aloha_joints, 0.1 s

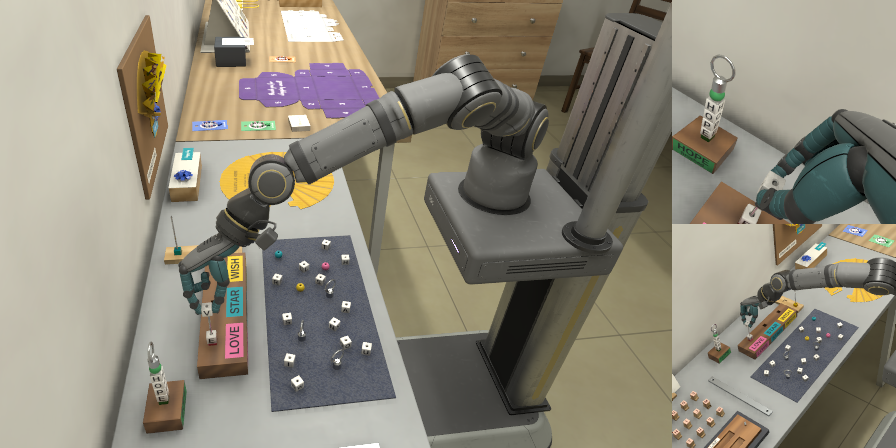R joints -43 55 -34 68 53 27 -1, 637 277 109, 0 34 -94, 100 -2 0, 4, tips 13 26 104, 13 49 106, 5 38 53. Torso joints 538. Camera 546 812 665, -15 -78 -60, -99 15 5
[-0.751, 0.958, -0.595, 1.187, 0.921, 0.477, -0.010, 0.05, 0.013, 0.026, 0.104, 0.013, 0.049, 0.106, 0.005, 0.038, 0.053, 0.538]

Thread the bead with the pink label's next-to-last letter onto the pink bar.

[-0.711, 1.014, -0.517, 1.195, 0.961, 0.391, -0.076, 0.00, 0.014, 0.039, 0.101, 0.016, 0.036, 0.102, 0.005, 0.037, 0.053, 0.538]
